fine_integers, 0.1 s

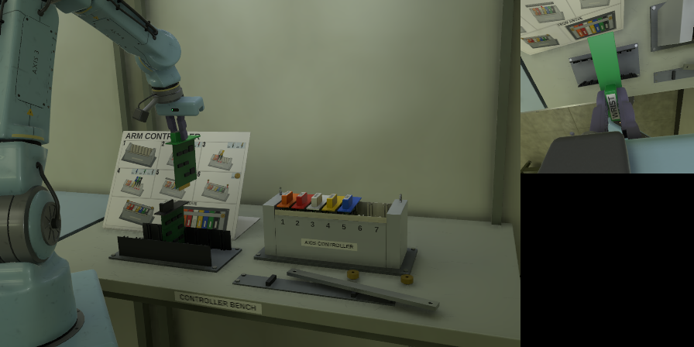R 406 358 303, 18 19 -96, 71 -70 -1, 13. Camera 124 -851 482, 36 90 -23, 92 -38 -5
40624,35774,30336,-27748,-11629,-3735,1288

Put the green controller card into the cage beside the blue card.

45204,32667,30377,-27758,-11618,-3776,5
